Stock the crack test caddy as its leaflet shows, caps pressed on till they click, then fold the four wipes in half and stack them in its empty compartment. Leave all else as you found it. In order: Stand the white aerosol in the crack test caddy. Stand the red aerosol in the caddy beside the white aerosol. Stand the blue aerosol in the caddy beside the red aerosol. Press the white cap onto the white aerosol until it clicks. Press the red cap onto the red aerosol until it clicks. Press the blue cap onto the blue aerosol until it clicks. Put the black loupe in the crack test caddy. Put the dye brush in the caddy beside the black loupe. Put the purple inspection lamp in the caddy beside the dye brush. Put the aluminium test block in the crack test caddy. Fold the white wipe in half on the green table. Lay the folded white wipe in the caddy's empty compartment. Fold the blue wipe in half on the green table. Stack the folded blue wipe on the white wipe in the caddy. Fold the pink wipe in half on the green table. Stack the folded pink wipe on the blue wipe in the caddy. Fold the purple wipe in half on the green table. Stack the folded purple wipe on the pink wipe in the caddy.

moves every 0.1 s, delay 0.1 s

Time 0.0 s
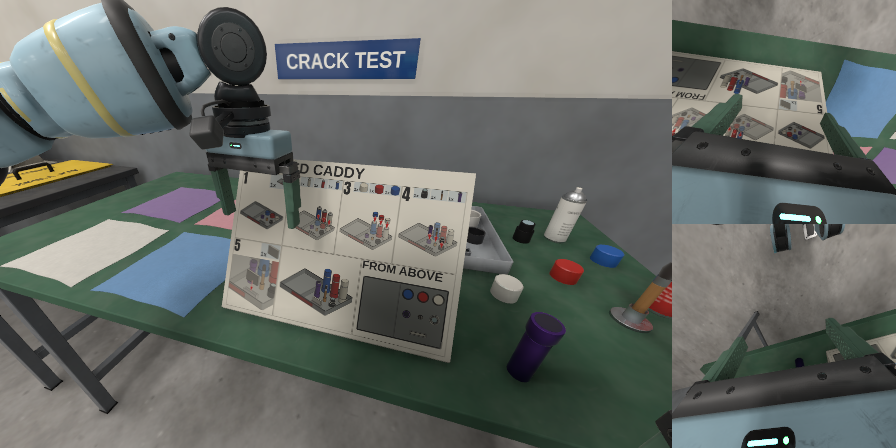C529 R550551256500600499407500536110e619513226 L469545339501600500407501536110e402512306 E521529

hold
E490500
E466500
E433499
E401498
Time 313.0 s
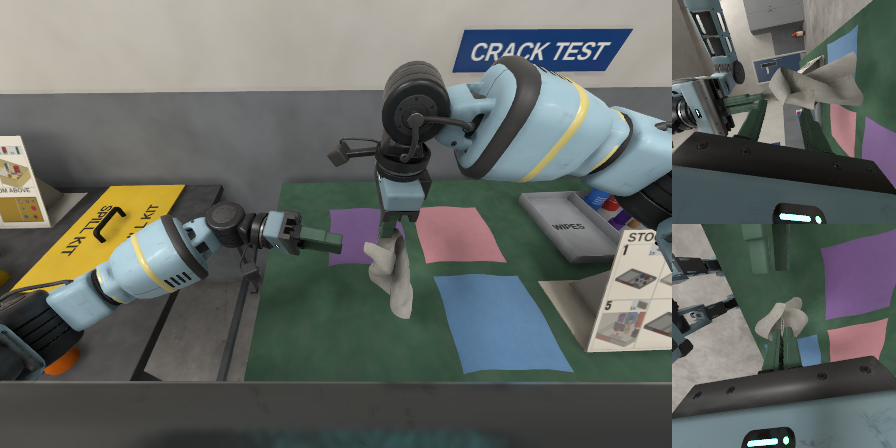C545 R519581326500600500499500600003e593539307 L502589327598505483502592539047e390588285 E500546

hold
L505501499500500500497
L512501499500500500496
L517502499
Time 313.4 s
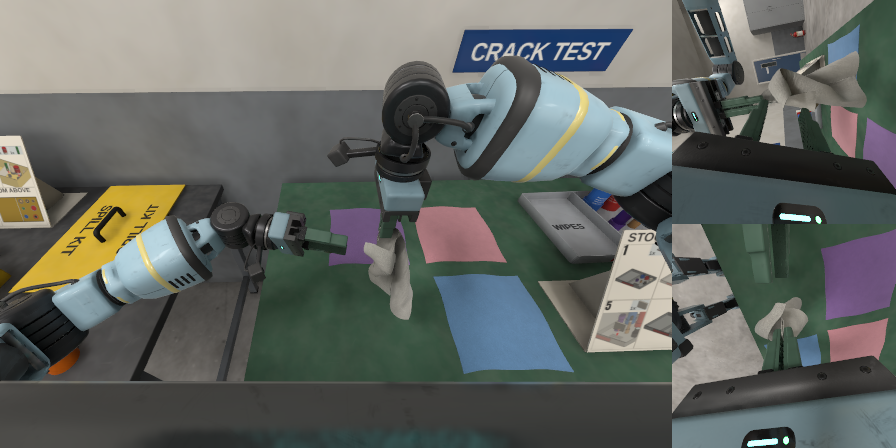C545 R519581326500600500499500600003e593539307 L504590327598505483502592539043e391589285 E500546

L519502498
L520502497
L520502498e512500507
L517502498500500500497
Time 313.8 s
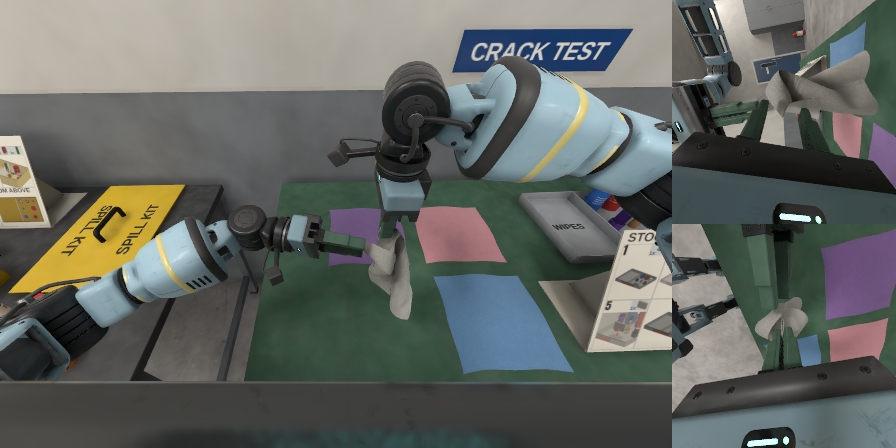C545 R519581326500600500499500600003e593539307 L512590326598505483502592539043e396590288 E500546

L513501499
L508501499
hold
hold
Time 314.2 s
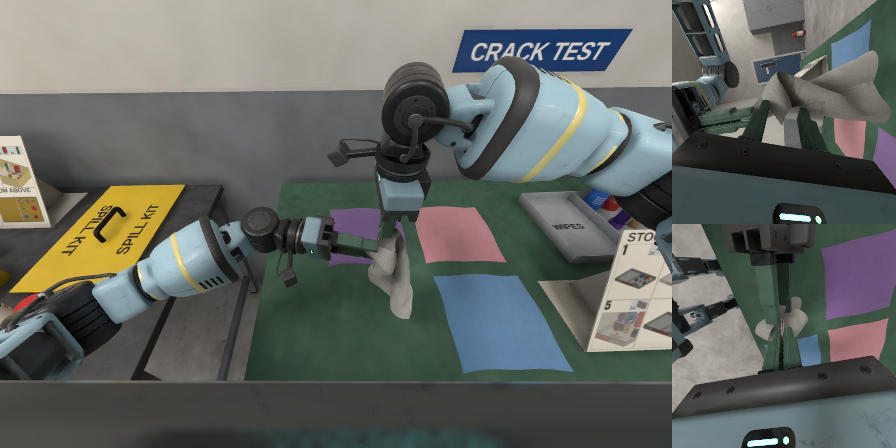C545 R519582326500600500499500600003e593539307 L517591326598505483502592539040e400590290 E500546

L499500500
L499500500500499500490
L500500500500500500490
L500500500500500500464
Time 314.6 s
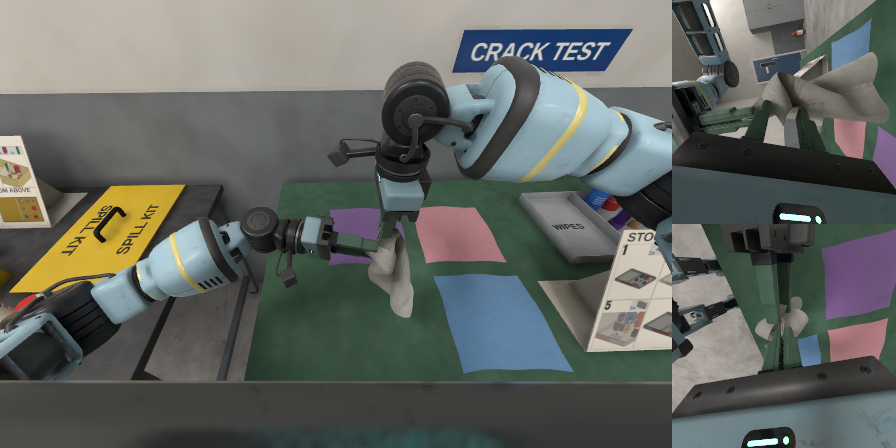C545 R519582326500600500499500600003e593539307 L517591326599505484501592539030e400590290 E500546

hold
hold
hold
hold
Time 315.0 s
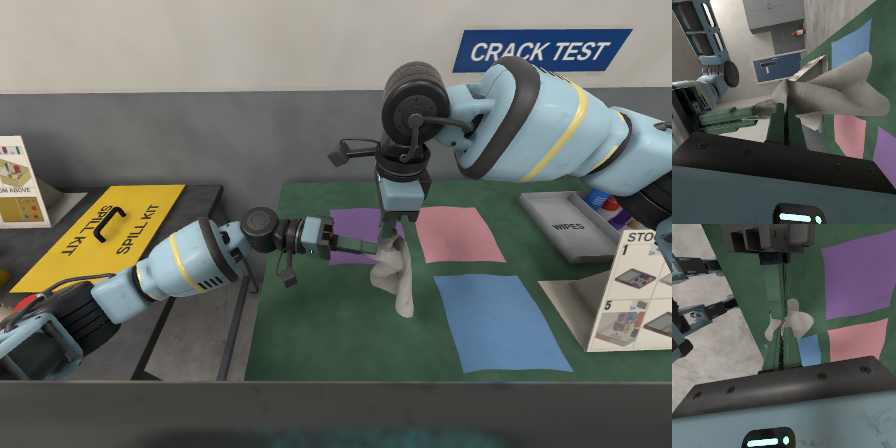C545 R519582326500600500499500600003e593539307 L517591326598505483502592539003e400590290 E500546

hold
hold
hold
hold
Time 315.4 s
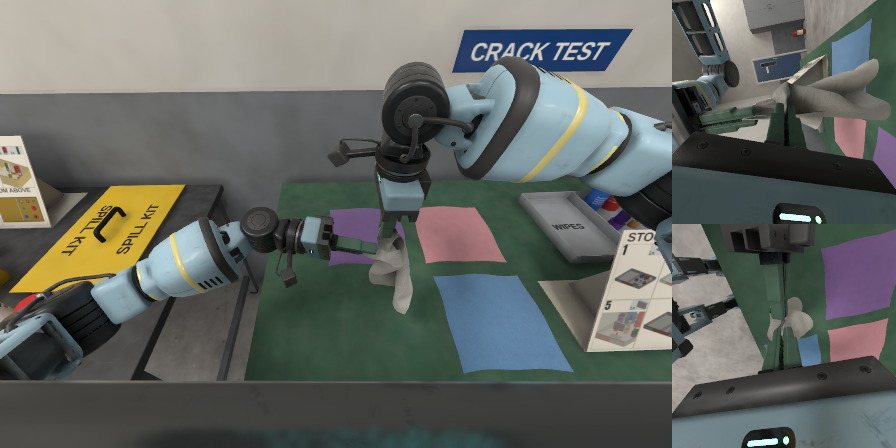C545 R519582326500600500499500600003e593539307 L517591326598505483502592539003e400590290 E500546

hold
L501501500
hold
hold
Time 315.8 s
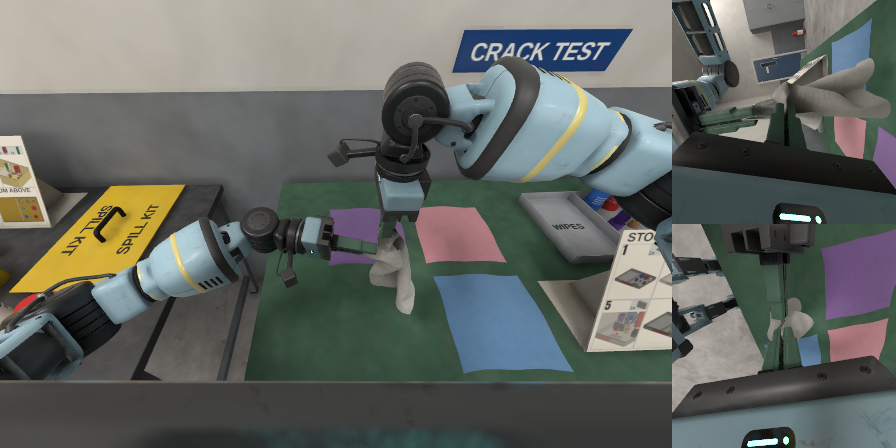C545 R519582326500600500499500600003e593539307 L517591326598505483502592539003e400591290 E500546

hold
L494501501
L488503502
L484504503
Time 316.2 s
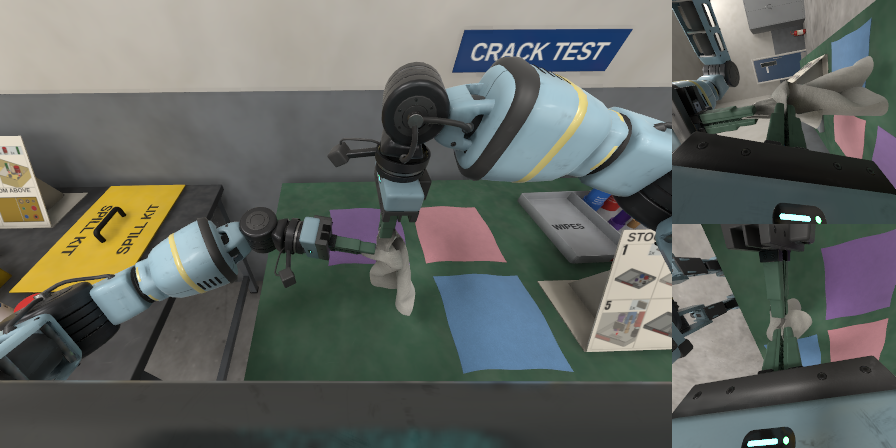C545 R519582326500600500499500600003e593539307 L516591326599505484502592539003e399591290 E500546

L483505503
L483505503
L485506502
L490506502
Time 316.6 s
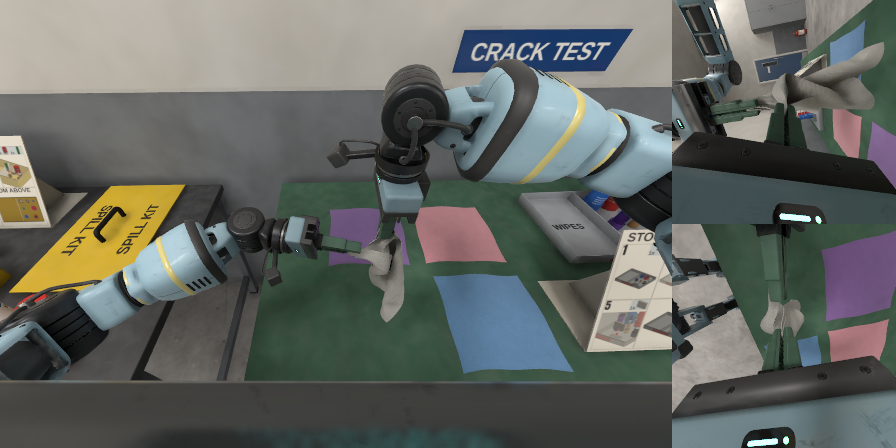C545 R519582326499600500499500600003e593539307 L509592327599504483503592539003e396591287 E500546

hold
L496505501
R503496500
hold
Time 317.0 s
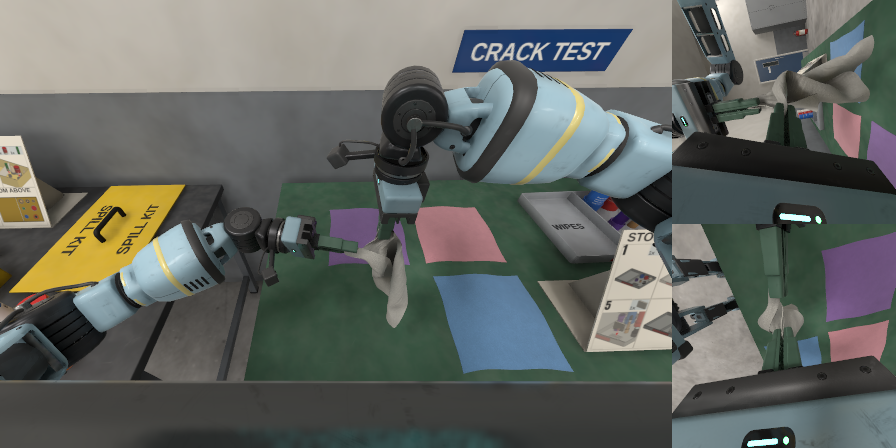C545 R519583326499600500499500600003e593539307 L508592327599503483503592539004e395592286 E500546

hold
hold
hold
hold
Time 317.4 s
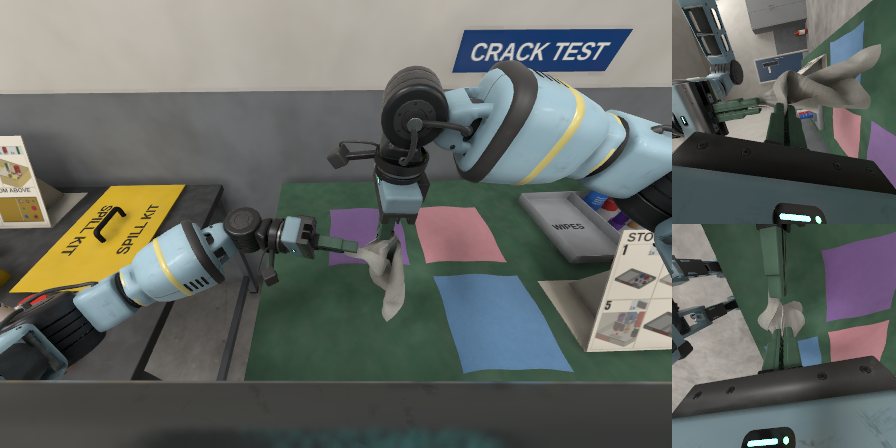C545 R519583326499600500499500600003e593539307 L508592327599503483503592539004e395592286 E500546

hold
hold
hold
R503496500500500498538
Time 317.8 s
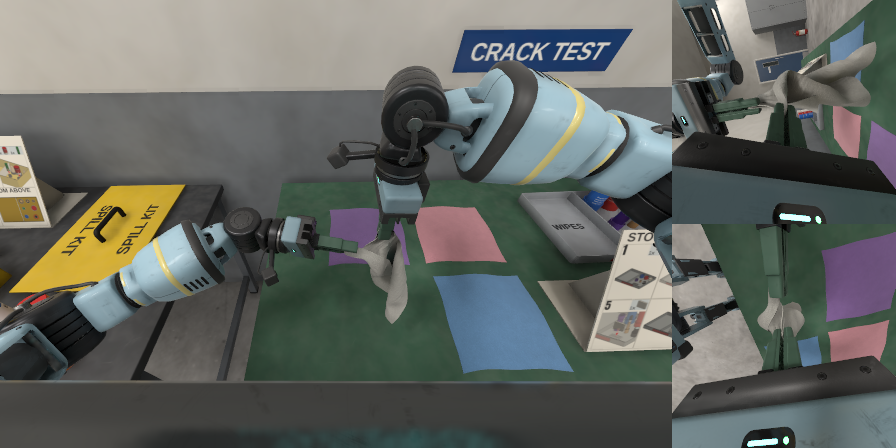C545 R519583326499600500499500600003e593539307 L508592327599503483503592539004e395592286 E500546

hold
R502496500500500499500
hold
hold
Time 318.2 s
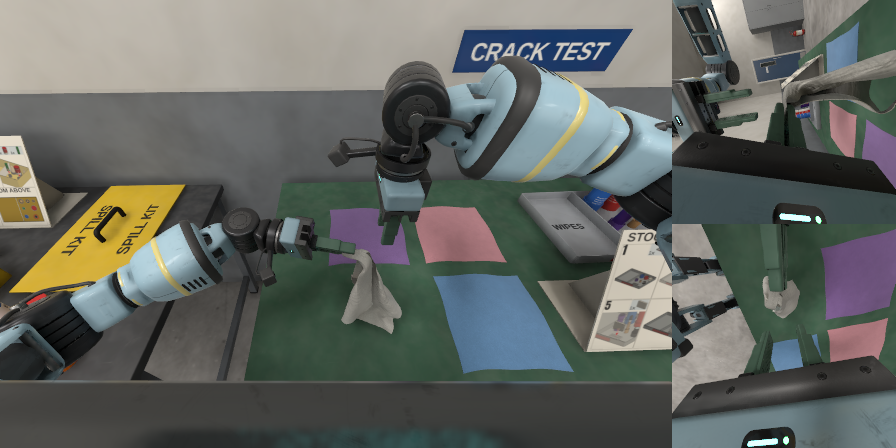C545 R520581326500600500499500600040e593539307 L507593327598505484501592539003e395591286 E500546

hold
hold
hold
hold
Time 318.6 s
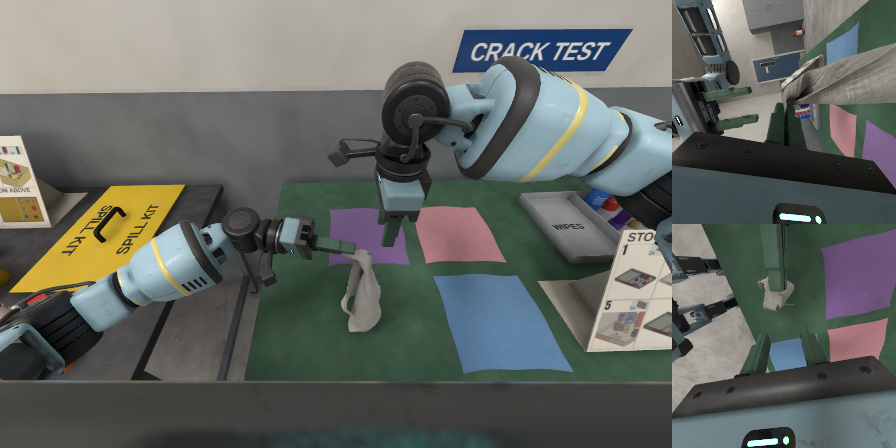C545 R520582326500600500499500600041e593539307 L508593327598505483501592539003e395591286 E500546

R506496500500500500503 L497498500
R513491499500500500510 L494497500
R523489498 L492496501e493494500
R529491496500500502500 L493495500
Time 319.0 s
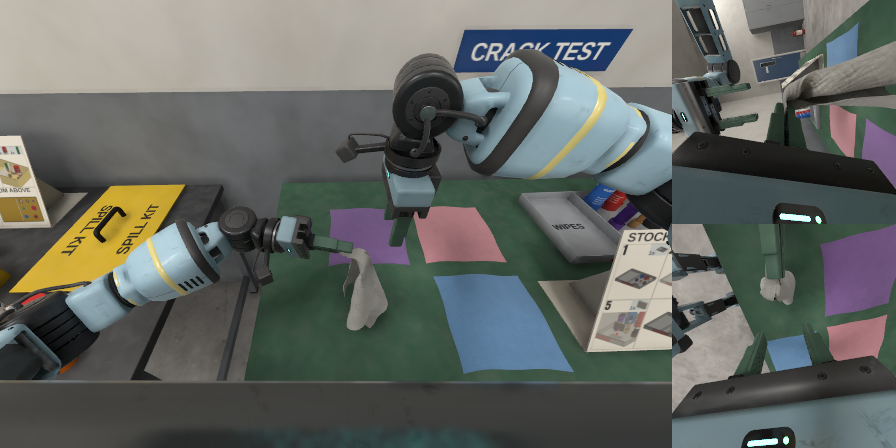C545 R523579325500600500499500600051e596538305 L506592327598505484501592539003e394591286 E500546

R525498496500500509500 L495493500
R518507497500501515500 L497492500
R515514497500501518500 L498493500502501501500
R515517497501501519500 L498494500505502502500
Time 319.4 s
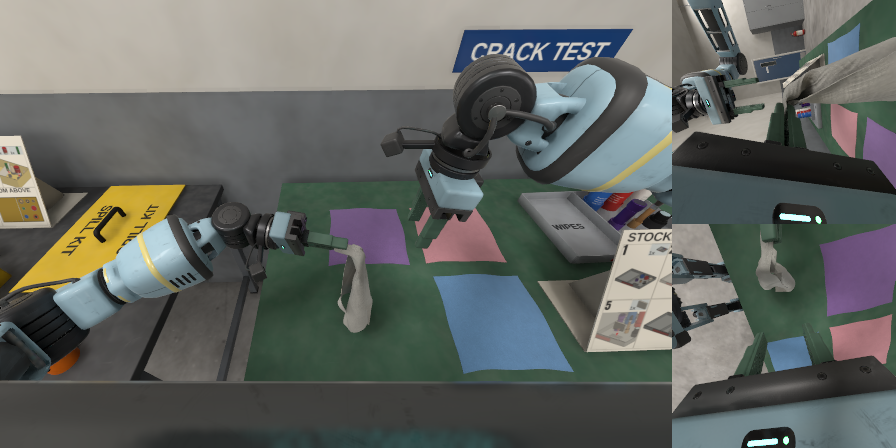C545 R533580324485599501500499600051e610541298 L504589327598506483501592539003e391588286 E500546

R515519496501502518500 L499495499509504505500
R515520496500502518500 L499495499513506507500
R516520496500501519500 L499494499515507508500
R516519496501501519500 L499495499515507509500
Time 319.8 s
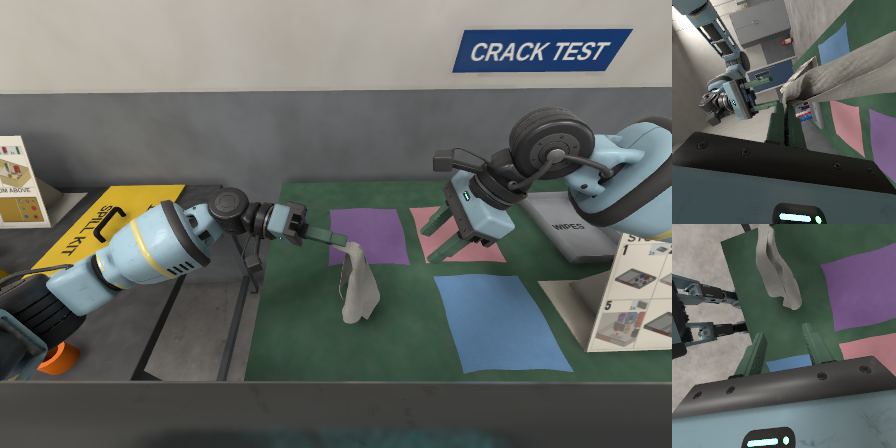C545 R540588322458591502502499600051e625551283 L503587327596516479497585553003e391584289 E500546

R516518496501501518500 L500494499515506509500
R516519495500501518500 L500493499515506509500
R516519495500501519500 L499492499515507509500e501477511
R516518496501501519500 L499491500516507509500e501476511
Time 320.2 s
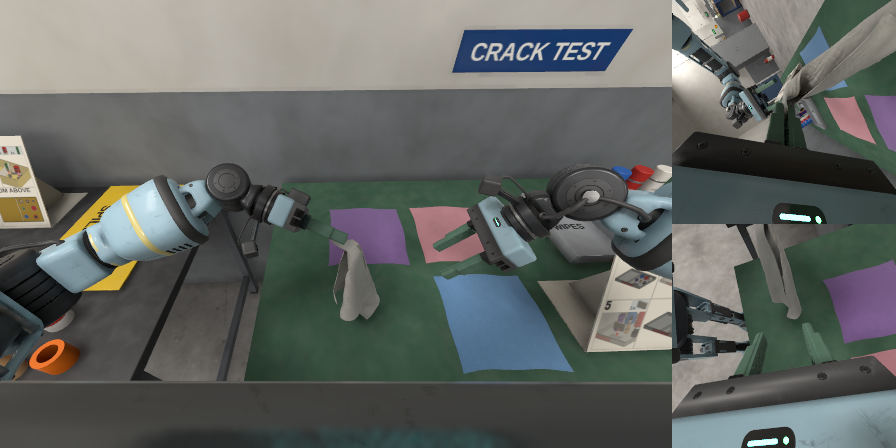C545 R546596320434575503504500600051e636557266 L503584327591534475493570571003e391576294 E500546

R515517496501501517500 L500491500516507508500e502478510
R514515497501501515500 L500491499515506508500
R511510498501501511500 L500490500515506509500
R507507498500500508500 L499490501515506509500
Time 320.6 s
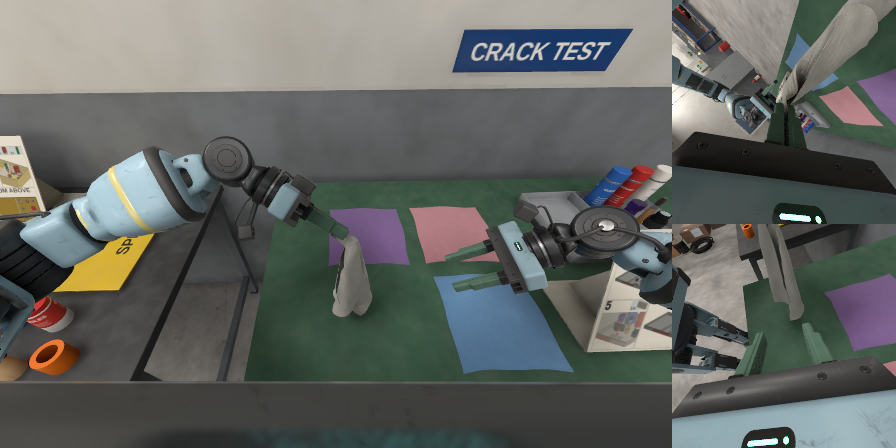C545 R553603319418557506507500600051e640558253 L503580326583551477493551586003e392566298 E500546

R503504499500500504500 L499491500515507509500
L499491500515507508500
R500500500 L500490501515507508500
L500490501515506508500
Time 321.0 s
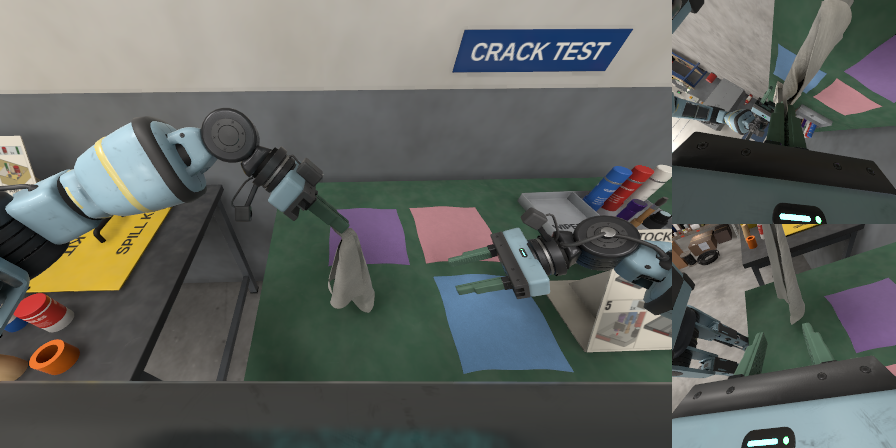C545 R554604318415553506507500600051e641559251 L503576326573566482497529596003e395558301 E500546

L500490501515506509500
L499490501515506509500
L499491502513506507500e505480503
L499493501510504505500
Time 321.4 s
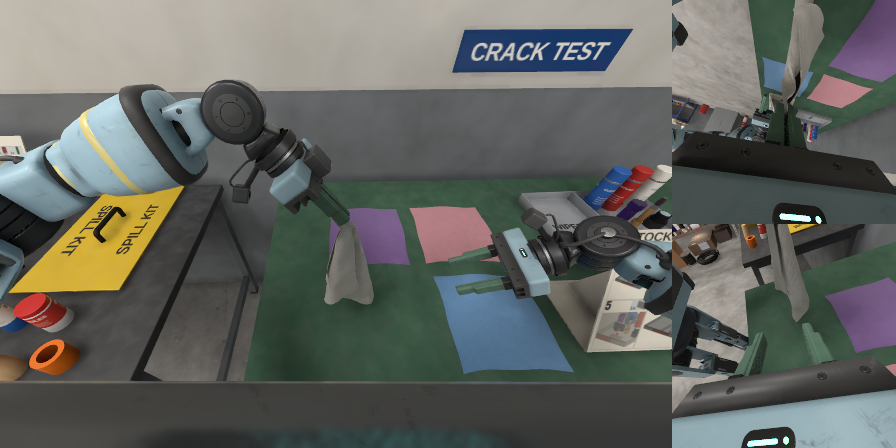C545 R554604318415553506507500600051e641559251 L502572327563578492504507600003e397549304 E500546

L500496501506502503500
hold
hold
hold
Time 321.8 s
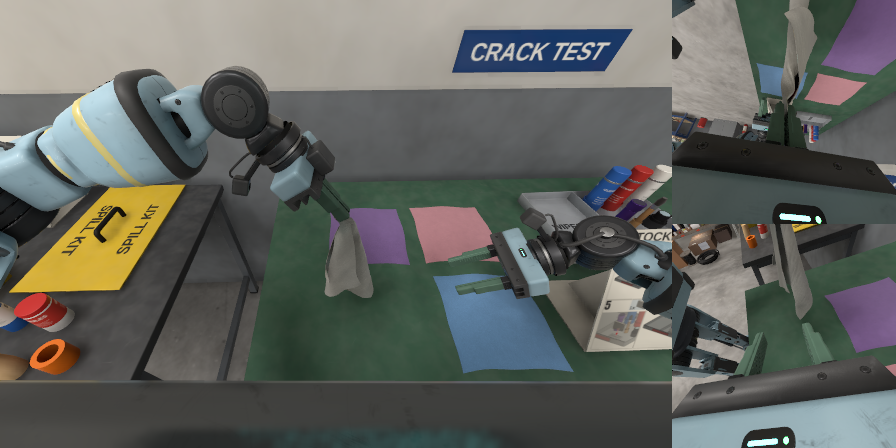C545 R554604319415553506507500600051e641559252 L502571327559580496506500600003e399545305 E500546

hold
hold
hold
hold
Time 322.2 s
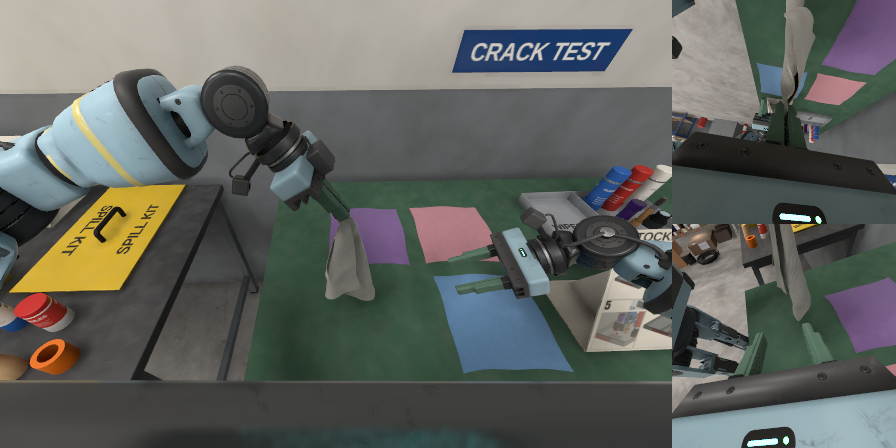C545 R554604319415553506507500600051e641559252 L503571327560580496506500600003e399545305 E500546

hold
hold
hold
hold
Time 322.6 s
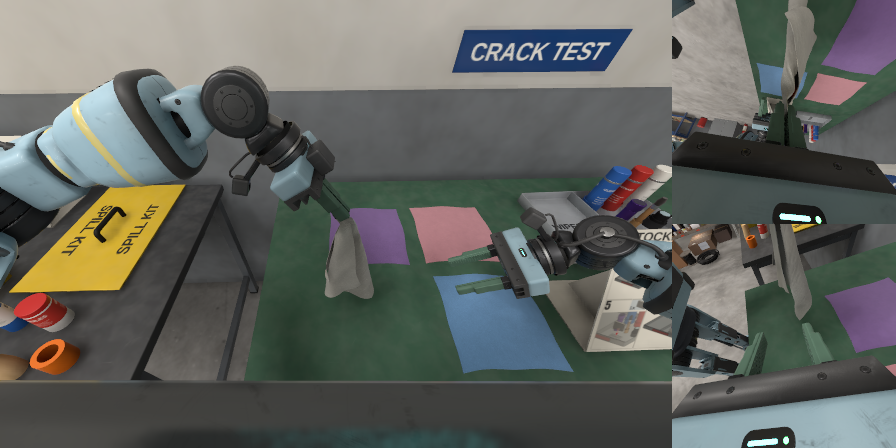C545 R554604319415553506507500600051e641559251 L503571327560580496506500600003e399545305 E500546

hold
hold
hold
hold
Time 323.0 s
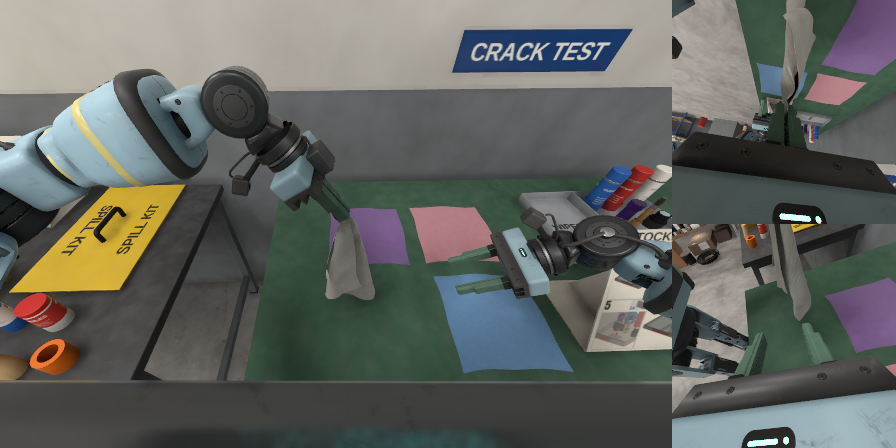C545 R554604319415553506507500600051e641559251 L502571327560580496506500600003e399545305 E500546

hold
hold
hold
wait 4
R494504501500501503497
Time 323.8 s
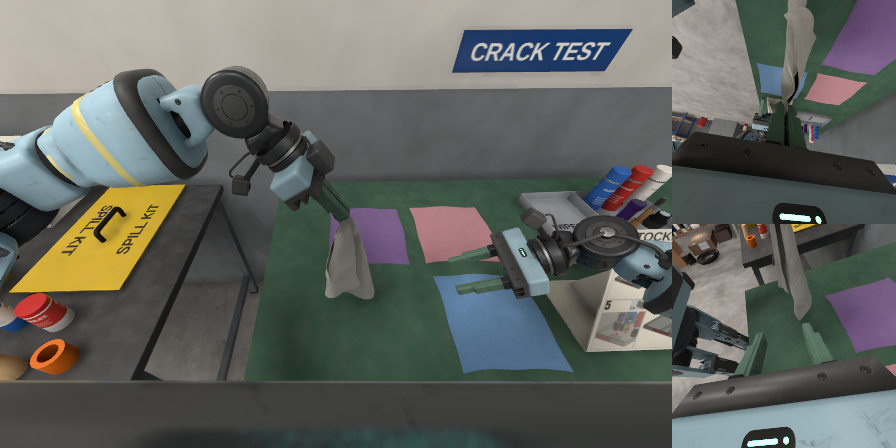C545 R554604319415553506507500600051e641559251 L502571327560580496506500600003e399545305 E500546

R488508501501501506500
R481513502502502509500
R477515503502503511490
R474517502502503512500
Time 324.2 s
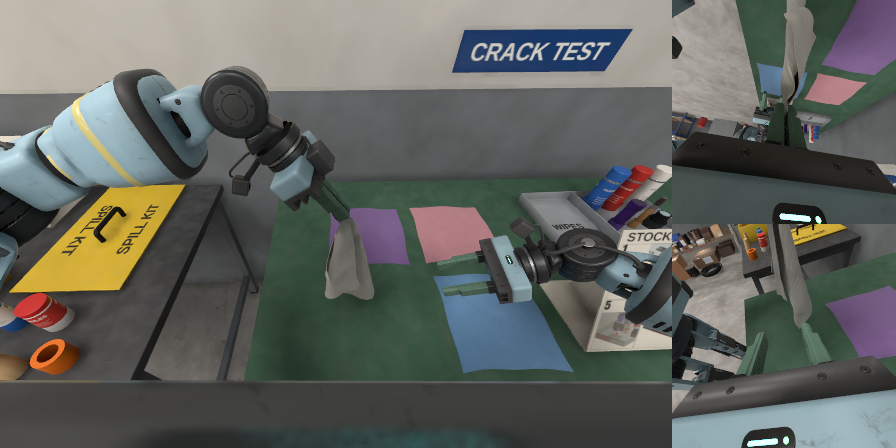C545 R548608319411544509509499600041e640563253 L502571327560580496506500600003e399545305 E500546

R474517502502503513495e491524507
R474517503502503513500
R476516503502503512500
R481512502502503510500
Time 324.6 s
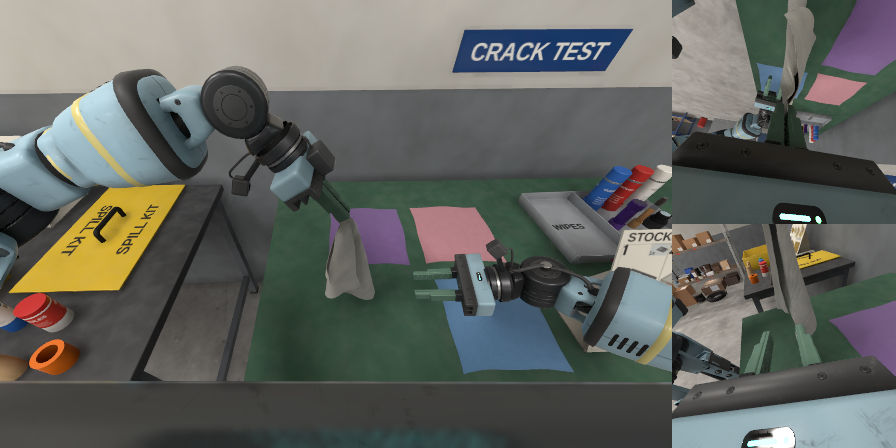C545 R537615320404526514514498599033e635573256 L503571327560580496506500600003e399545304 E500546

R486509501501502507500
hold
R498501500500500501497
hold
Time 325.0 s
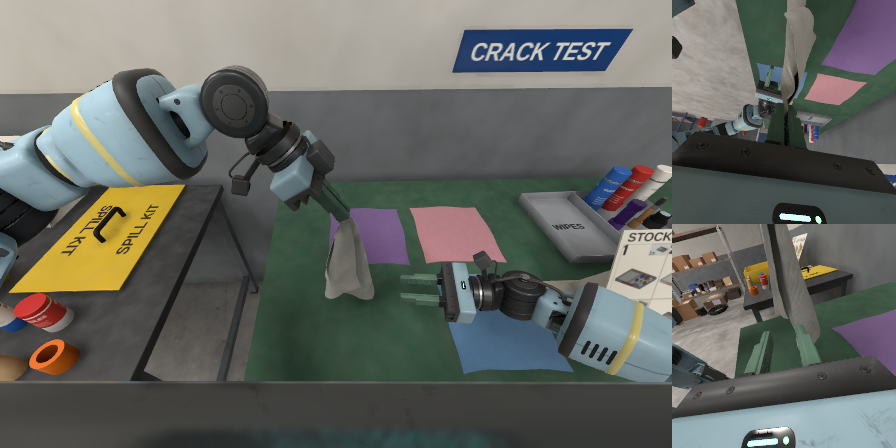C545 R532618321403517516516498599032e631582256 L503570327560580496506500600003e399545304 E500546

hold
R500500500
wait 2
R493500500500499500500
R486500501500498500500
R481501501500497500500
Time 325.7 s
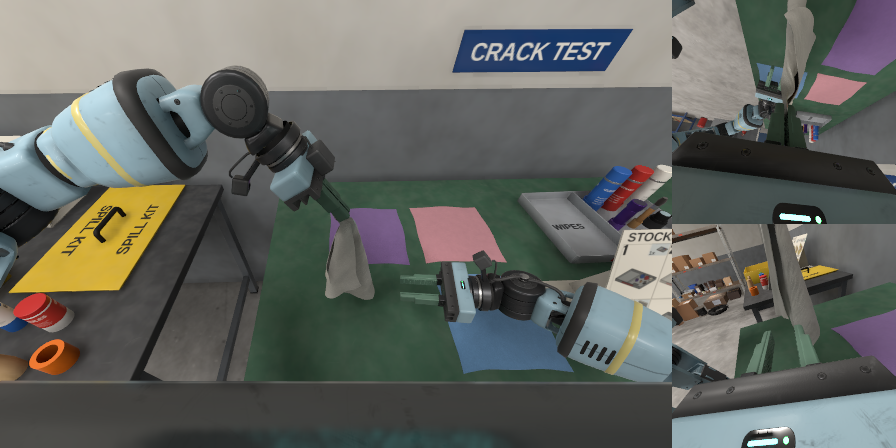C545 R531618321403517516516498599030e631583257 L502571327560580496506500600003e398545305 E500546

R479501501499497500500
R478500501499496500500
R479500501499496500500
R481500502500497500500
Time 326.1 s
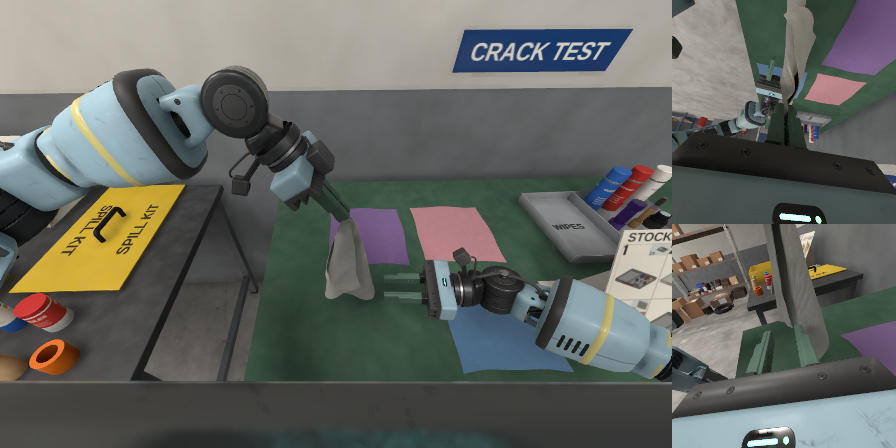C545 R522619321402517511511499599030e627586262 L502571327560580496506500600003e399545304 E500546

R485500501500498500500
R491500500
hold
R500500500500499500500
